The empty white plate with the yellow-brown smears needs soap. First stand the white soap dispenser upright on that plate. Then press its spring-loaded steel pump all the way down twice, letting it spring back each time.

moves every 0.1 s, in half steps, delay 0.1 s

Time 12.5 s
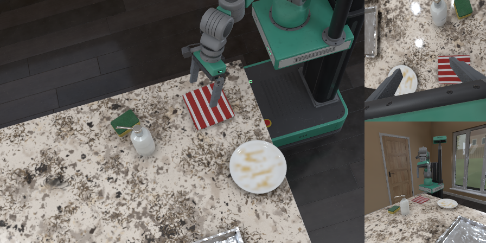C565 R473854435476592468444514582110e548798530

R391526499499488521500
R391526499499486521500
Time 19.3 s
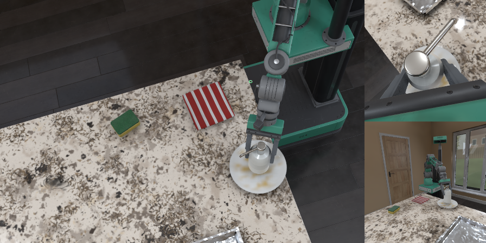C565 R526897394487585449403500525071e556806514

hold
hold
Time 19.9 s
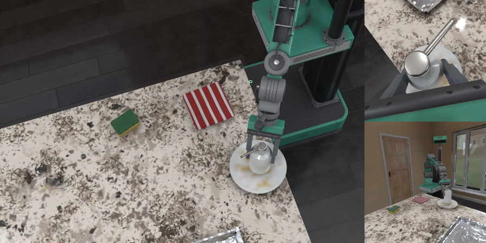C565 R526897394487585449403500524071e556806514

R498516501
R500522500
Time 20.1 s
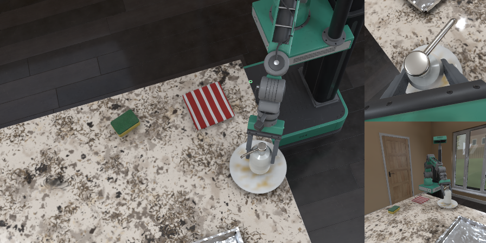C565 R526899394487585448403500524071e556807513

R501522502
R501516502
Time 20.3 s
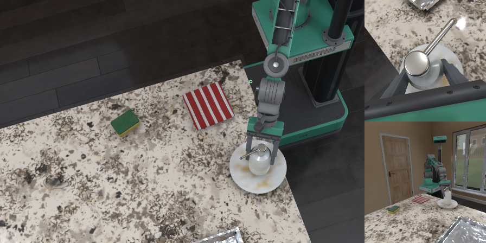C565 R526902394487585449403500524071e556807512

R500508503
hold
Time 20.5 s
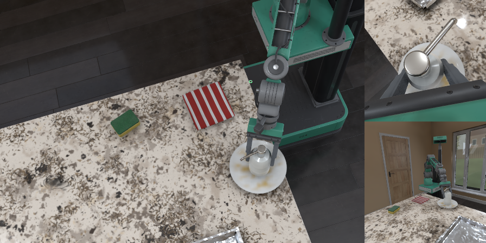C565 R526902394487585448403500524071e555807512

hold
R501508502500500500520
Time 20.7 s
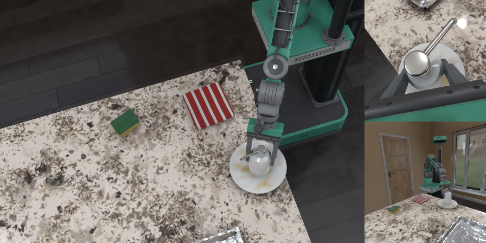C565 R526902394487585448403500524071e555807512

hold
hold
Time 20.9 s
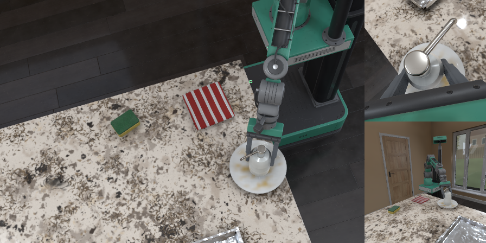C565 R526902394487584448403500524071e555807512

hold
hold
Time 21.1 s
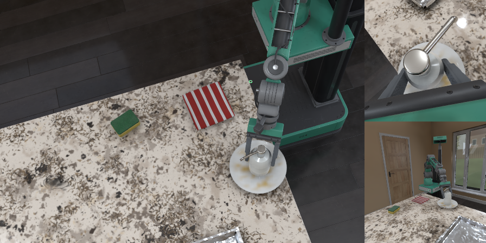C565 R526903394487585448403500524085e555808512

hold
R500498503
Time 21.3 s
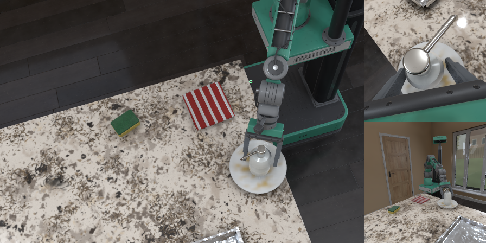C565 R526903394487585448403500524091e555808512

R501488507
R503474513
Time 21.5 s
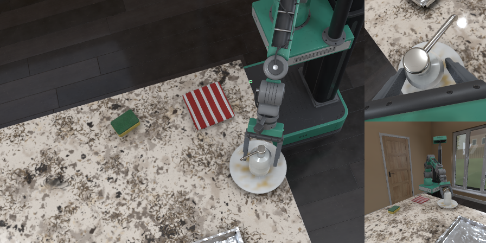C565 R526902395487584448403500524091e556807513

R506454523
R509440534502500499460
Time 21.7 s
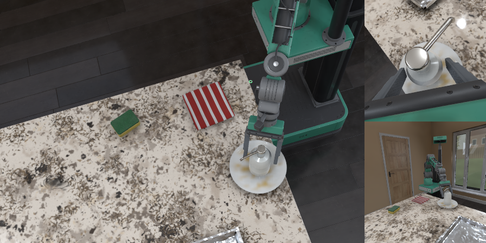C565 R527897398487584448403500524091e556805516

R511428542502500499460
R511420548501500502460
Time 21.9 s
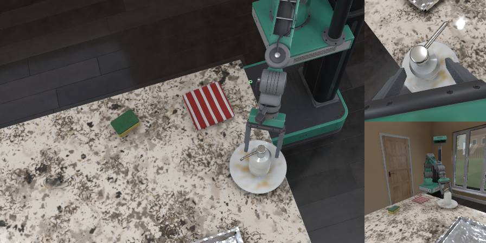C565 R528891401488585448403500524091e558802522

R511420548
R511424542503500500460
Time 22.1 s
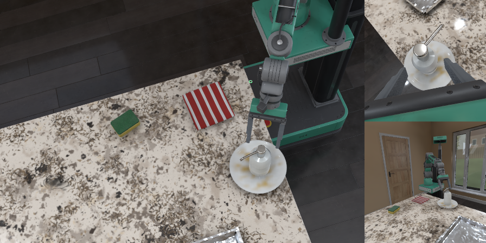C565 R529882406487584448403500524076e560799529

R508442522506500498460
R502458499510500497460
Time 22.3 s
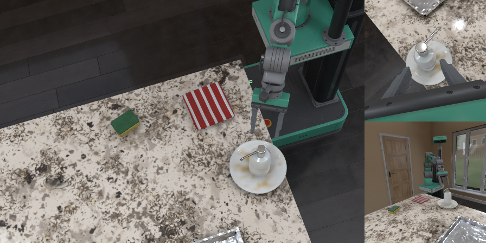C565 R530874409488586450403500524054e561797532

R492478471516500495460
R487492449519500495460
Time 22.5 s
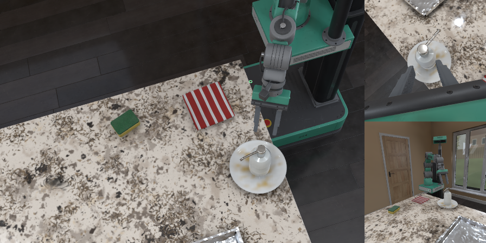C565 R530872407489588453403500524040e559798528

R484502439519500495460
R485504440517500496500
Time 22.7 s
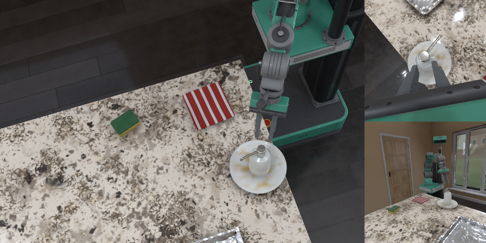C565 R528873399491592462403500524018e557802518

R488504453513500497500
R492504468509500498500
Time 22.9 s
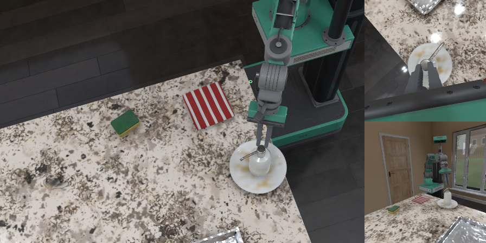C565 R526873394492594466403500524000e555807509

hold
hold
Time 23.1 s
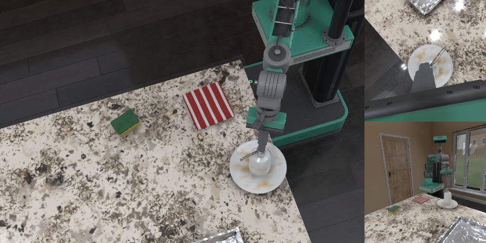C565 R526873393492594467403500524000e554809506

hold
R500500500
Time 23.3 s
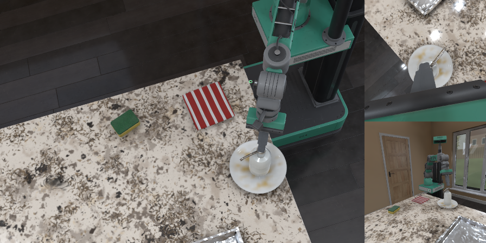C565 R526873393492594467403500524000e554809506

R499502498
R500508500
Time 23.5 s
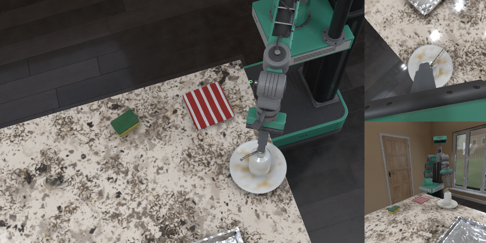C565 R526873393492594467403500524000e554809506

R500520500
R502534499
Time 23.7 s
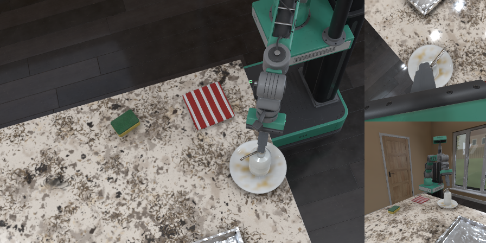C565 R526876393492594467403500524000e554809506

R502546499
R500552500
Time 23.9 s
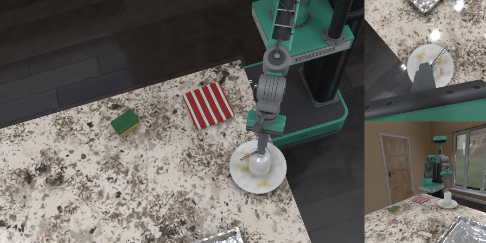C565 R526880393492594466403500524000e554809506

R501558502
R500558500
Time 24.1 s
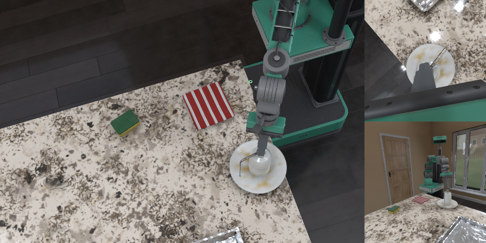C565 R526881393491593465403500524000e554809506

R500560500
R500562500
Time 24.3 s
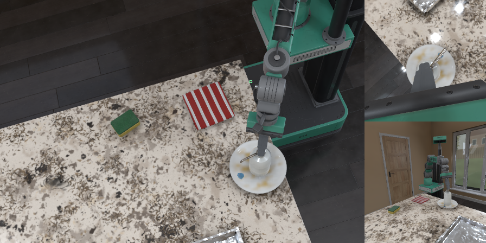C565 R526881393491593464403500524000e554809507

hold
hold
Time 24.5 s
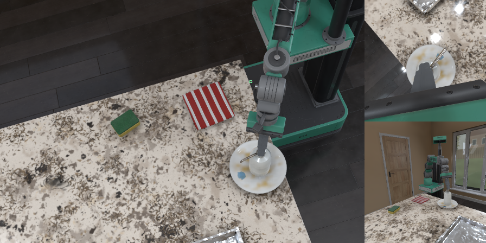C565 R526881393491593464403500524000e554809507

hold
hold
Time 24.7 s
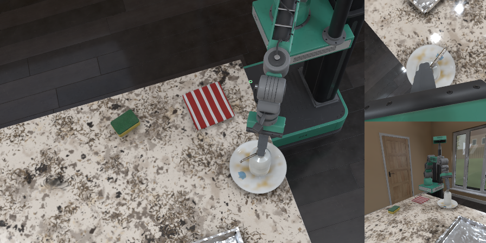C565 R526881393491593464403500524000e554809507

R500550500
R500534500
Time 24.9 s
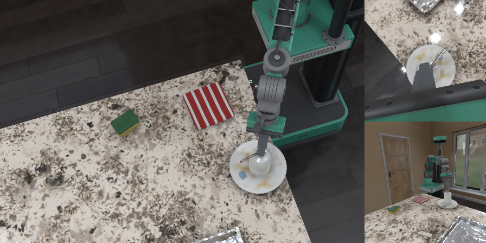C565 R526881393491593465403500524000e554809507

R500508500
R500482500
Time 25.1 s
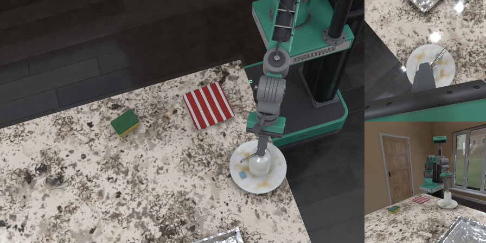C565 R526880393492594466403500524000e554810506

R500468500
R500472500
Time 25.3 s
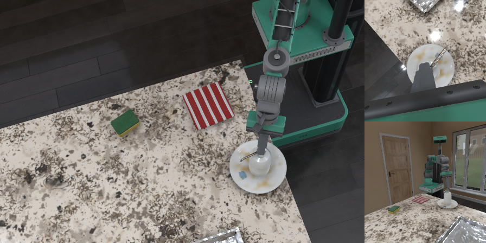C565 R526877393492594467403500524000e554809506

R500482500
hold
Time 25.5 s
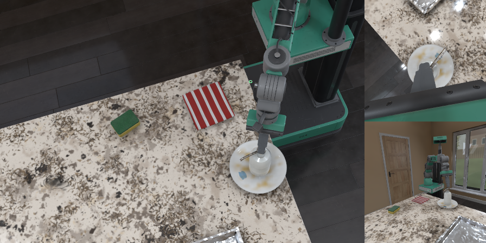C565 R526875393492594467403500524000e554809506

R500512500
R500528500
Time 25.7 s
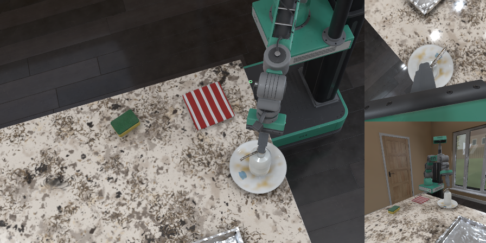C565 R526877393492594467403500524000e554809506

R500548500
R500558500
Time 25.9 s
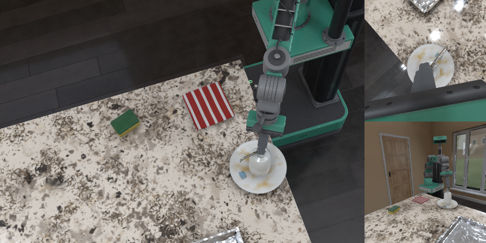C565 R526880393492594466403500524000e554809506

R500562500
R498560501
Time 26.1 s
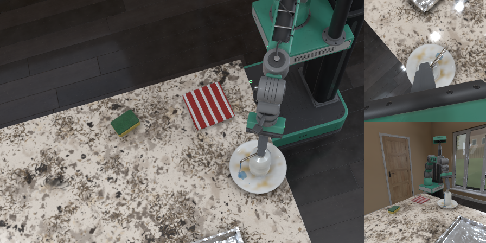C565 R526881393491593465403500524000e554809506

R498562501
hold
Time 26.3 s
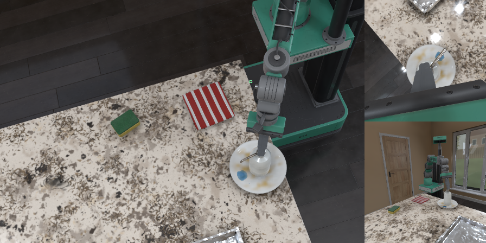C565 R526881393491593464403500524000e554809507

hold
hold
